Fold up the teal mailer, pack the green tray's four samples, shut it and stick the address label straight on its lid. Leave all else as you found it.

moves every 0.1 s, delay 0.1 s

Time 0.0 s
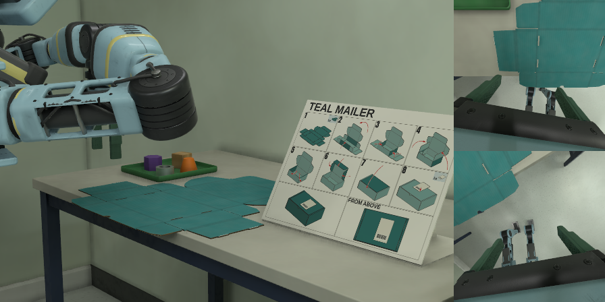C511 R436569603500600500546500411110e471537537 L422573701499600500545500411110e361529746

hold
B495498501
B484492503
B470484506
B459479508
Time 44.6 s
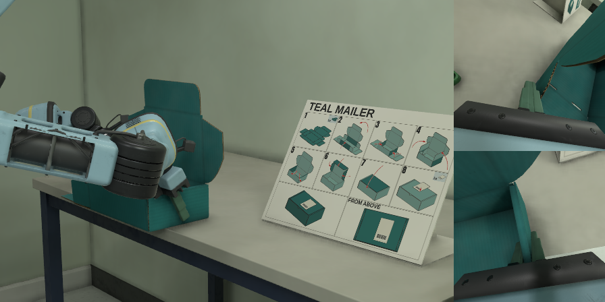C511 R471613643535589530565500424009e457565549 L437609710567566464465486408000e325576725

L486502475501482510500
L491500477500479512500e505503499
L495501478500476513500
L500501479501474514500
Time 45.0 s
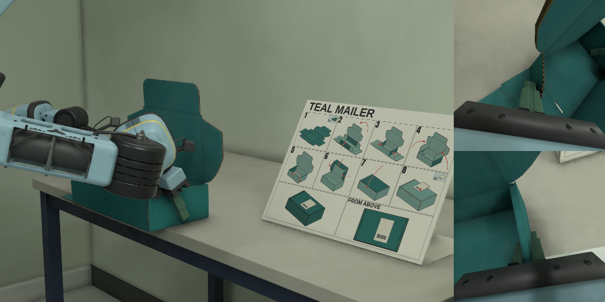C511 R471613643535588531565500424009e457565549 L431610700563576484494484401000e321574726

L504500479501473514500
L507500480501472515500
L510500481501472515500
L514500482501473515500e558496480
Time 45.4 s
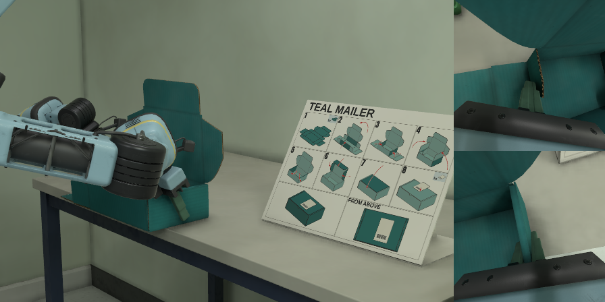C511 R471613643535588531565500424009e457565549 L432610691547588508536490407000e336578721

L519500483500475514500
L525500487501482510500
L532501491
L528500496500498502500
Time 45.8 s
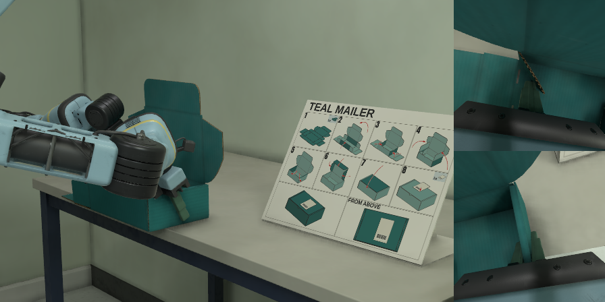C511 R471613643535589530564500424009e457565549 L441610685527594522563500423000e360577711

hold
L495494493498501499500
L477484483494502497500
L466473480491502497500e481499515
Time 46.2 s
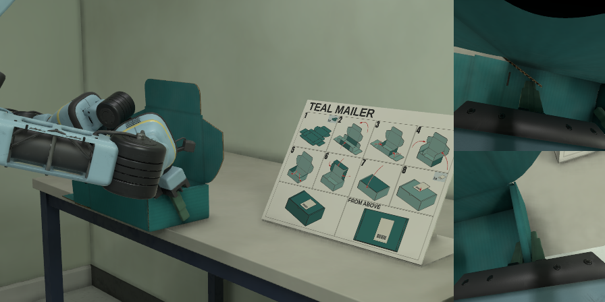C511 R471613643535589530564500423009e457565549 L444608682527594520563498423000e365576708

L463464487491501497500e479487521
L460465497491501498500e471476528
L454475504491502498500e459482529
L449486505491502498500e449493526
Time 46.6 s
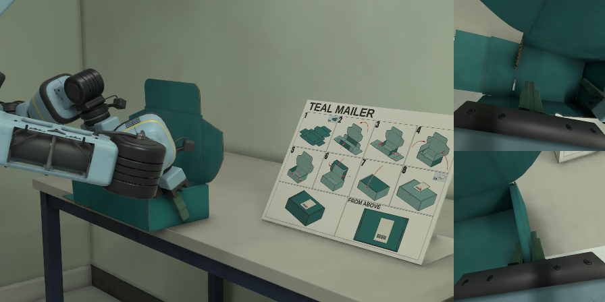C511 R471613643536588530564500423009e457565549 L428594678532594507561485423000e356571716

L446494501490502498500
L447502496491502499500
L449511492492502500500
L461525492493501503500
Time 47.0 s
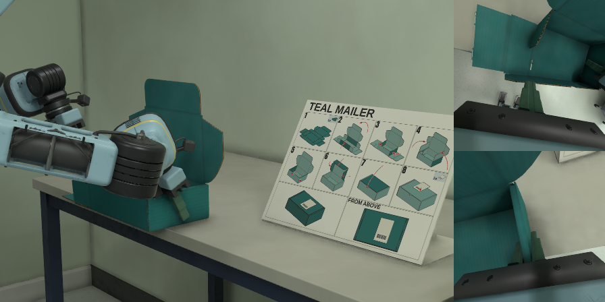C511 R471613643536589530564500423009e457565549 L405592678535593494559473423000e333570725

L479542496496501508500
L499544505498501510500
L514530514499501510500
L523515520500500509500
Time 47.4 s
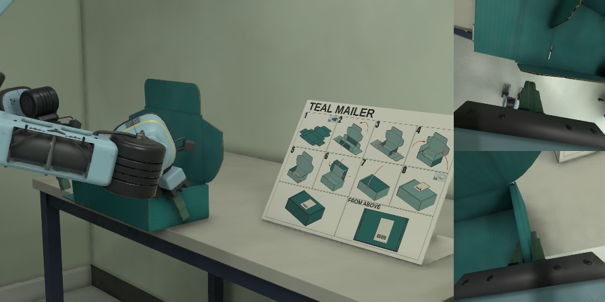C511 R471613643536589530564500423009e457565549 L399608678525596488560475424000e322574726

L528506521503500509500
L530502516505500509500
L534500508505500509500
L535500498505500508500e548495486
